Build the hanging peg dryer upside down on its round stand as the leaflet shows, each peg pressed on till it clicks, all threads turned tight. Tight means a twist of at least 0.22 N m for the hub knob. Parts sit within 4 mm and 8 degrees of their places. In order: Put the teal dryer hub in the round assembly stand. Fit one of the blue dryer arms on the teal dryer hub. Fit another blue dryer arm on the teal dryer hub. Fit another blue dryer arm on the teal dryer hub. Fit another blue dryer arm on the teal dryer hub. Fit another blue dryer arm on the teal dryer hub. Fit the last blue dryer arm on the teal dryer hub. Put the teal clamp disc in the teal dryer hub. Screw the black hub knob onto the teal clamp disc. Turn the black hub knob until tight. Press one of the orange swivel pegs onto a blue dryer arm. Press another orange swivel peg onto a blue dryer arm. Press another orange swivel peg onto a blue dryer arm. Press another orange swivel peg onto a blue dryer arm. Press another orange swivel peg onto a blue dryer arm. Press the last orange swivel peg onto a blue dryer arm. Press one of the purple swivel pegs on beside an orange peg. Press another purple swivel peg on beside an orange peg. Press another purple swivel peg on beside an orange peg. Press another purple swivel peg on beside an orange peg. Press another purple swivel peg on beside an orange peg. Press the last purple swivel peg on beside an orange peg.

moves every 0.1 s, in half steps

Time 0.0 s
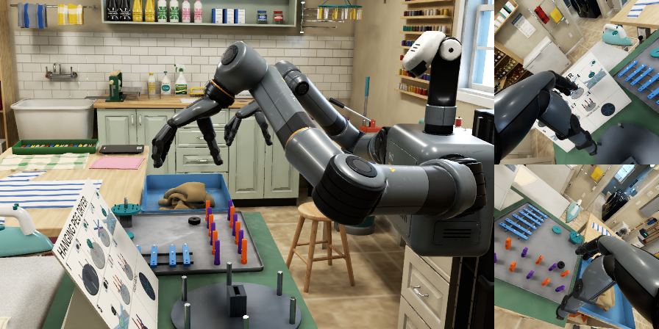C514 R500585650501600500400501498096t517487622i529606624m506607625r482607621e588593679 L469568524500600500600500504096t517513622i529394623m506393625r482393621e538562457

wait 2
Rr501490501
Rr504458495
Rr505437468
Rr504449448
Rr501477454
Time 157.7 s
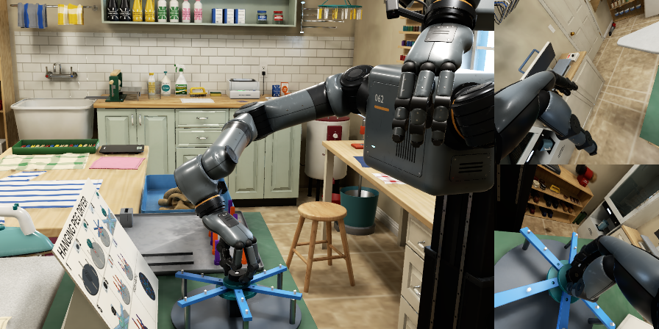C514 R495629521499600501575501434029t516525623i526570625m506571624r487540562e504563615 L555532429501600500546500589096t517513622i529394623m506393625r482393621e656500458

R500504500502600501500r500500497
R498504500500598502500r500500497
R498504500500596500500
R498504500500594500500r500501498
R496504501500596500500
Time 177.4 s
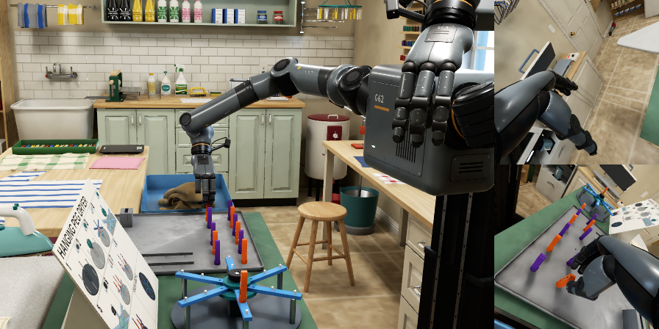C514 R471634664501600501514501401020t517529623i525565624m506566624r487540566e528538657 L555532429501600500546500589096t517513622i529394623m506393625r482393621e657500458

R500532500t501507498i500495499m500496499r500500499
Rt500496502i500501501m500500501r500500501e504512501
Rt500503500i500498500m500498500
Rt501510498i500495499m500495499r500500498
Rt500498500i500501500m500501500r500500501
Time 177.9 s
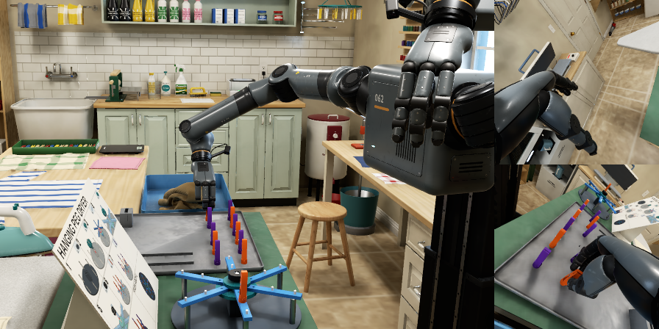C514 R471638664501600501514501401011t517534622i525562624m506563624r487540566e528541657 L555532429501600500546500589096t517513622i529394623m506393625r482393621e657500458

Rm500502501r500500501
Rt499492501i500503500
Rt500496501
Rt500501500i500498500m500498500
Rt500505500i500497500m500495500
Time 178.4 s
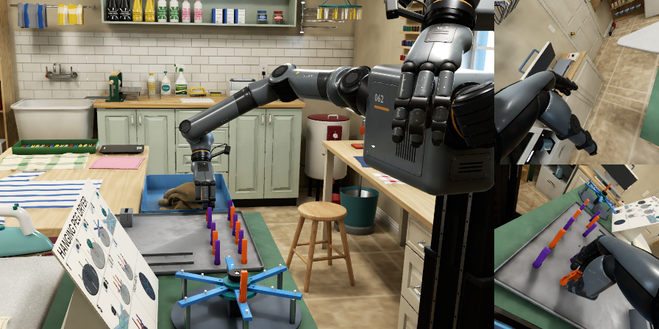C514 R471638664501600501514501401019t517529623i525564624m506564625r487540567e528541657 L555532429501600500546500589096t517513622i529394623m506393625r482393621e657500458

Rt500505500i500496500m500495500
Rt500504500i500496500m500495500
Rt500503500i500496500m500495500
Rt500504500i500496500m500495500
Rt500499500i500501500m500495500
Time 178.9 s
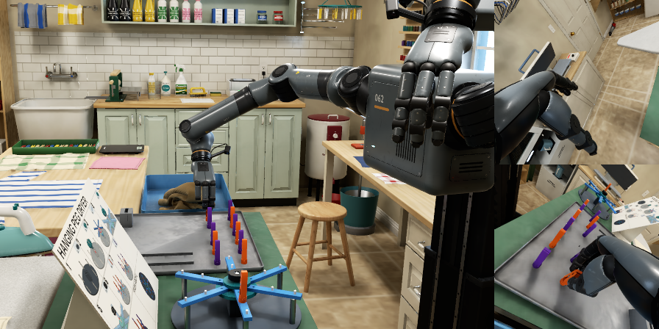C514 R471638664501600501514501401008t517533624i525560625m506556625r487540567e528541657 L555532428501600500546500589096t517513622i529394623m506393625r482393621e657500458

Rt500501500i500499500m500499500
Rt501512496i500494498m500496497r500500498
Rt502522492i499489496m500492494r500500497
R500496500t503519493m500492495
R503474497500498500500t503517494i499488496m500494498r500500497
